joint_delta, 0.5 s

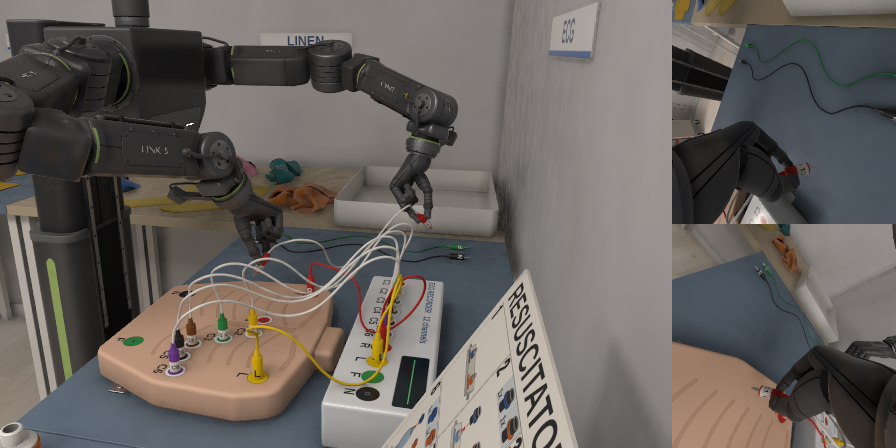R joints 70 76 -96 141 56 -43 -10, 359 -178 102, 26 -13 -96, 23 97 -6, 2, tips 14 29 104, 13 49 105, 6 38 53, -9 36 47, -18 35 43. L joints 93 9 -112 53 -58 77 18, 601 28 127, 39 -35 -85, 87 -15 47, 3, tips 14 -27 104, 14 -47 106, 5 -37 53, -9 -36 47, -18 -35 43. Torso joints 729. Base. Camera 662 -994 431, -21 93 -30, 98 22 0

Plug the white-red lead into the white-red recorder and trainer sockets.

R461694475515166673563498t501510497i501489496m500500500r500500500l500500500 L417504629528645323690497t501490497i501512495m500500500r500500500l500500501 B500500500
